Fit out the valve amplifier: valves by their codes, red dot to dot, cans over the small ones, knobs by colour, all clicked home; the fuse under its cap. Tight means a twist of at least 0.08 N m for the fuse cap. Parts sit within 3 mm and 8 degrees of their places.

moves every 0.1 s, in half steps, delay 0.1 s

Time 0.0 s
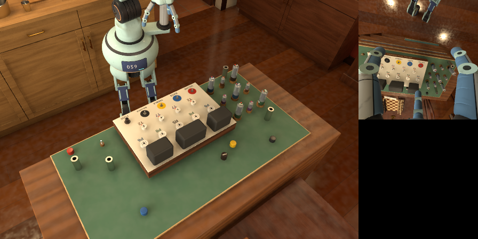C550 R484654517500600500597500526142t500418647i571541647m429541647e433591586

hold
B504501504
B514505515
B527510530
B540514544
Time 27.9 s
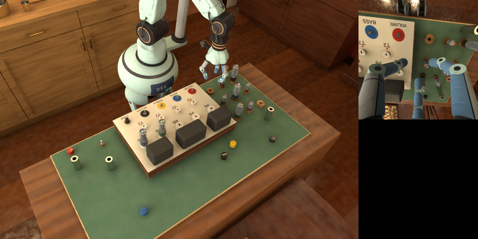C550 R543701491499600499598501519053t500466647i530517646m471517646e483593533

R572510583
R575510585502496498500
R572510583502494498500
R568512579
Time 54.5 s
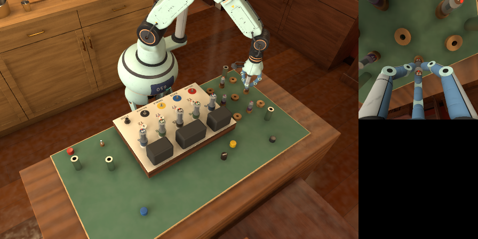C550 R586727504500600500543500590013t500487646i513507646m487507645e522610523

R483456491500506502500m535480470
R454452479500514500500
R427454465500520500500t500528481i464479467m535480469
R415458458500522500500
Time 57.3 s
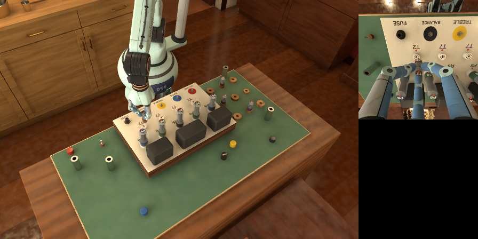C550 R467706434500600501600500507013t500487645i513508646m487508645e475600509

hold
hold
hold
hold
hold
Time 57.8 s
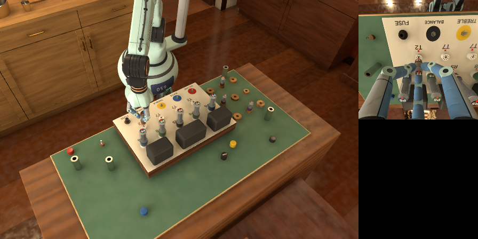C550 R466707433500600501600500507013t500487645i513508646m487508645e475600507

hold
R500508502
R500518502498502500500
R500524500
R500524502
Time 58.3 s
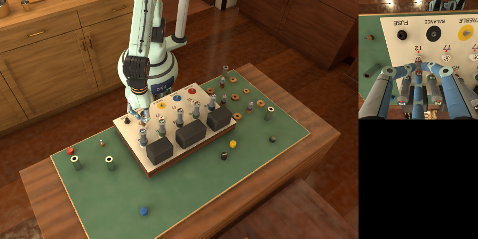C550 R466710434499600500600501506013t500487645i513508646m487508645e475601507

R500526500
R500530500i462479465m536481468
R500530500t500529480m537481467
R500526500t500530479i462478465m537478466
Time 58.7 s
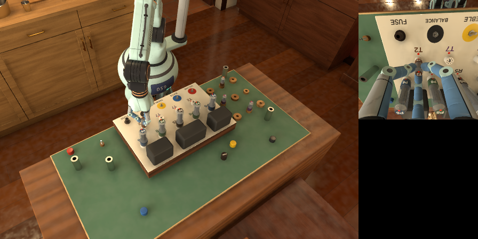C550 R466714433500600499600501506012t500487645i513508645m487508645e475602504

R500526502t500531477i461477462m538478463
hold
Rt500532477m538478463
hold
R500524502
R500510502
R500498502
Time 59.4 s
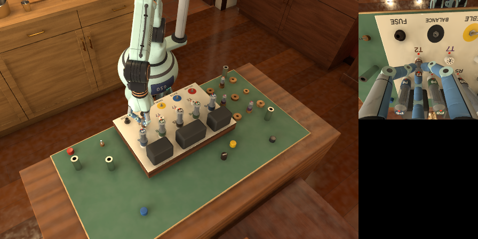C550 R466714433500600499600501506012t500487645i512508645m487508645e475602504

R500496500
R500496500
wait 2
R500498500t500518490i477487484m522487485
R500500500t500501500i499500500m501500500
Rt500498500i501501500m498501500
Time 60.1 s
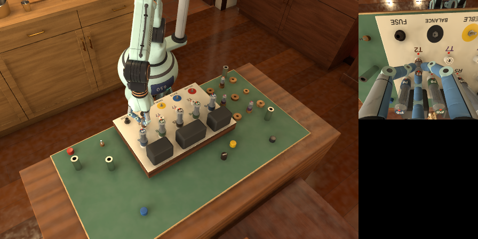C550 R466713433499600500600501506013t500487645i513508646m487508645e475602505

Rt500496500i503502500m497502500
Rt500489500i509505500m492505500
R500496500t500485500i512507500m488507500
R500476500t500489501i509505500m491505501
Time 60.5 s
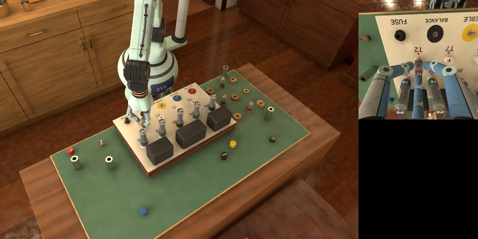C550 R466713433500600500600501506028t500478646i519511646m481511646e475602505

R504452502500502500500t500495501
R527434510502504500500
R552428518502504500500
R574442524500504500500
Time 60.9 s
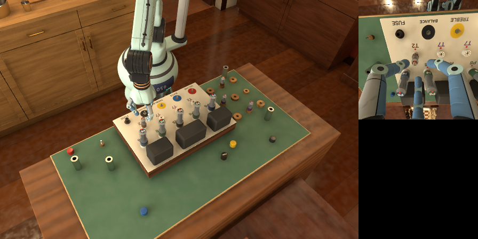C550 R470702435499600500600501504043t500470647i526515646m475515647e475599510

R590460529500506500500
R597476533500506500500
R597484533500504498500
R599488533502504498500
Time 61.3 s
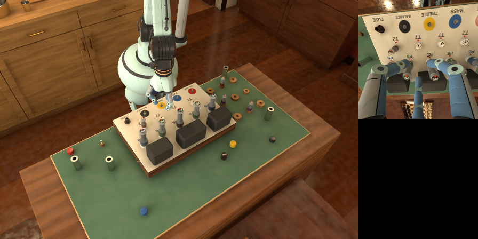C550 R490694441499600499600501500044t500470647i526515646m475515647e479596519

R599490535502506498500
R601496534502506498500
R601498534500506498500
R599502533
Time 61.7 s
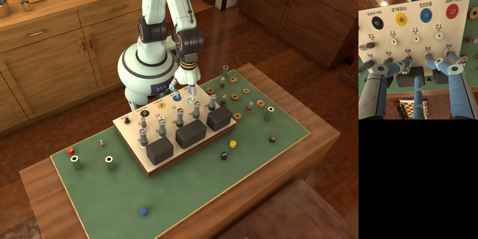C550 R512692449499600500600501496044t500470647i526515646m475515647e483595523

R599506533500504498500
R599510533502506498500
R601512534502506498500
R599516533500504498500
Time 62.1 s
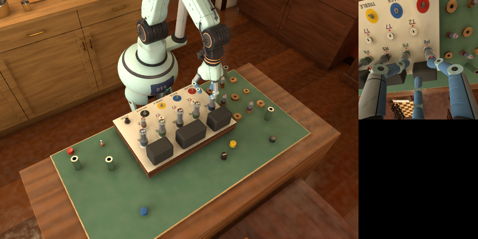C550 R533693456499600500600501492044t500470647i526515646m475515647e487596522

R597520533500504498500
R597524531500506498500
R595526531502506498500
R595530533502504498500
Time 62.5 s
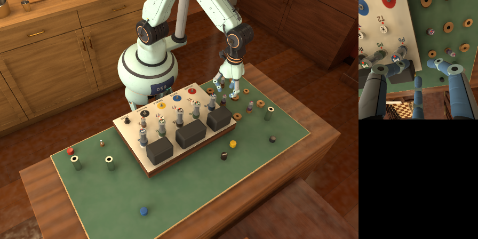C550 R555698464499600499599501488044t500470647i526515646m475515647e496600519

R593532531500504498500
R591538531500506498500
R586546530500506500500
R572556525500504500500
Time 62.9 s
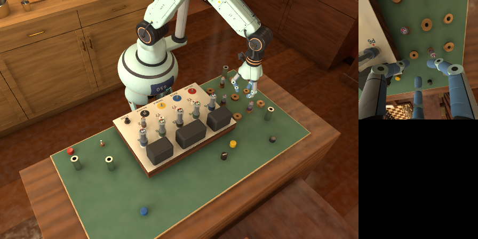C550 R575705470499600500599501484044t500470647i526515646m475515647e509606515

R554562518500504498500
R529552510
R510534503
R502516502
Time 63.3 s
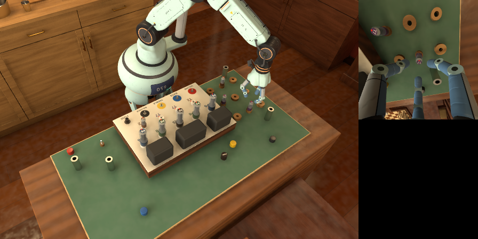C550 R585717474499600500598501482044t500470647i526515646m475515647e519613513

hold
hold
hold
hold
R500524500t500512500i490494500m510494500
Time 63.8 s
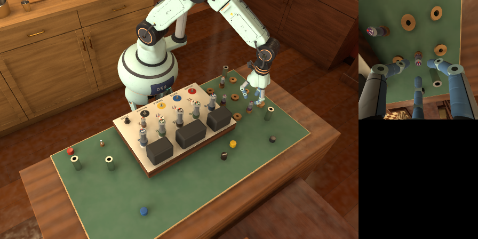C550 R585718474500600500598500482044t500470647i526515646m475515647e520614512

R500548500t500513500
R498548500t500513500i490494500m511494500
R498532500i491495500m505497500
R500516500t500505500i496498500m505497500
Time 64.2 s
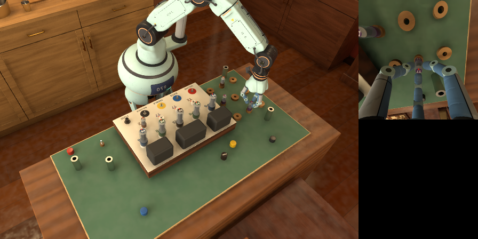C550 R585726474500600500598500482019t500484647i516509647m484509647e522617511

R500504500t500502499i499500499m502499499
Rt500513493i485492491m517490490
Rt500523486i473484480m528484479
Rt500520489i476486484m525485483
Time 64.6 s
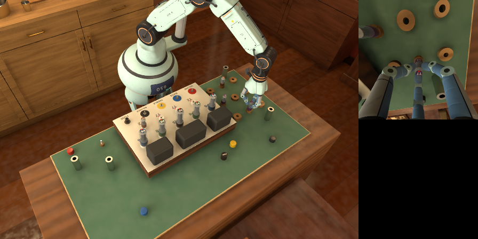C550 R585728474500600500598500482014t500487646i514508646m486508646e523617511

R498496500t500518490m523486484
R494478500500498500500t500519489i476486483m524486483
R484458503
R455448509500496500500
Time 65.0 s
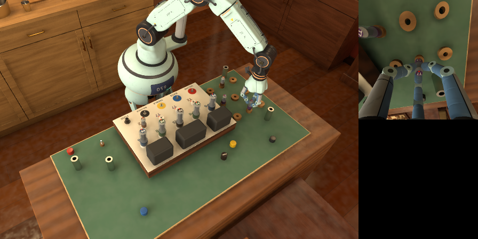C550 R584724474500600500598500482013t500487646i514508646m487508646e522616511

R425448516500494500500
R409452519500494500500t500520488i474485482m526485481
R407458517502494500500t500523485i471483478m529483477
R405460513502494502500t500526483i468482474m532482474
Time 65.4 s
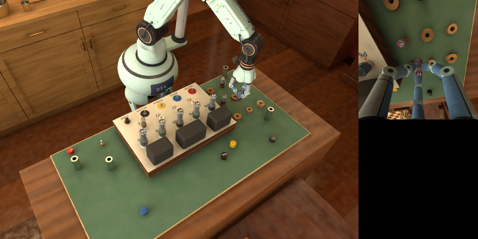C550 R568714478501600499599499487013t500487646i514508646m487508646e509605517

R402462509500494502500t500527482i467481472m533481472
R400466504500494502500i466480471m534480471
R398468498500494502500t500527482
R401474489500494502500
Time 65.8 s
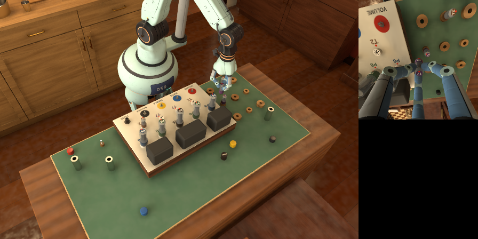C550 R547706479501600500600499491013t500488646i513508646m487508646e492596525

R400476484500492502500
R400482476500492502500
R401486467500494502500
R404492457500494502500
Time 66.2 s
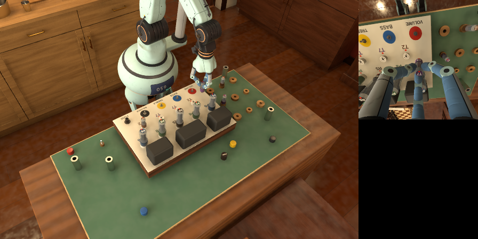C550 R525701475501600500600499497013t500488646i513508646m487508646e481593533

R406496449500494504500
R412502445500494504500
R413506436500494502500
R417510432498494502500
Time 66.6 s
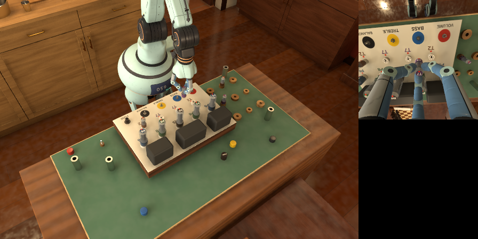C550 R505701464500600500600500501013t500488646i513508646m487508646e479592534

R422516430498494502500
R429520431500494502500
R437522439500494502500
R457522457
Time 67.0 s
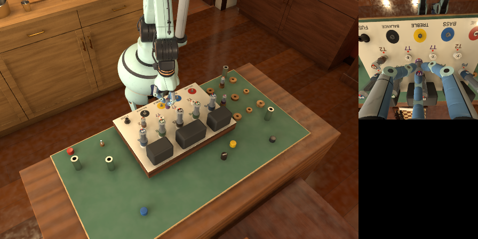C550 R488704450500600501600500506013t500488646i513508646m487508646e480594524

R476520478
R491512491t500524484i469481474m532482474
Rt500519489i475485482m526486482
hold
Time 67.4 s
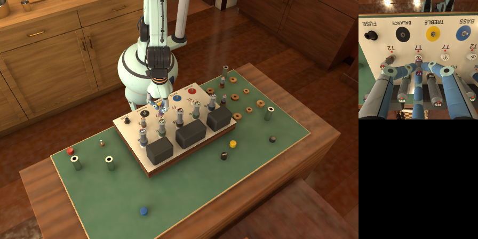C550 R484707446500600500600500507013t500488646i514508646m487508646e479597517

hold
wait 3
R500508498500502500500
R500516498500504500500
R500522500500504500500
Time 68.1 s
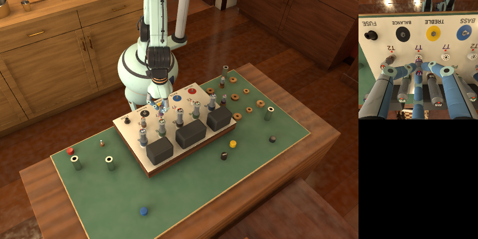C550 R484708445499600500600501506013t500487646i514508646m487508646e479597517

R500524500
R498526500
R498528500t500521488i473484480m527485480
R500528502t500523485i470483476m531483476
